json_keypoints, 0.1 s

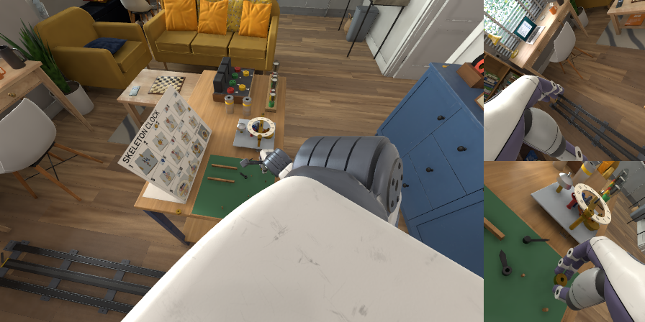R 292 -457 60, 0 0 -100, 63 -77 0, 13, tips 15 32 124, 24 60 126, 6 60 126, -10 41 57, -21 41 52. L 539 151 493, 0 0 -100, -100 0 0, 96, tips 15 12 123, 21 -106 124, 4 -106 125, -13 -107 122, -28 -104 102. Base. Head -52 55. Camera 95 -57 737, 36 -45 -82, -78 -62 0
{"right": {"points": [291.9, -457.0, 180.0, 281.7, -444.6, 60.0, 302.5, -470.0, 60.0], "thumb": [14.9, 32.5, 124.3], "index": [24.2, 60.4, 125.7], "middle": [5.7, 60.2, 125.6], "ring": [-9.9, 41.3, 56.8], "little": [-21.5, 41.1, 51.6]}, "left": {"points": [539.3, 150.9, 612.7, 481.3, 150.8, 492.7, 597.3, 150.9, 492.6], "thumb": [15.1, 12.0, 123.1], "index": [21.1, -105.6, 124.2], "middle": [4.0, -106.2, 125.3], "ring": [-12.5, -106.9, 121.5], "little": [-28.1, -104.4, 102.2]}, "base": [0.0, 0.0, 0.000], "head": [-0.901, 0.959]}

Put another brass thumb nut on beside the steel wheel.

{"right": {"points": [292.1, -457.1, 180.6, 285.8, -449.7, 60.5, 298.5, -465.2, 60.6], "thumb": [15.9, 43.9, 121.1], "index": [23.0, 54.4, 123.9], "middle": [5.5, 54.6, 123.5], "ring": [-10.1, 43.4, 55.6], "little": [-21.2, 41.5, 51.2]}, "left": {"points": [539.3, 150.8, 612.9, 481.3, 150.7, 492.9, 597.3, 150.8, 492.8]}, "base": [0.1, 0.0, 0.000]}
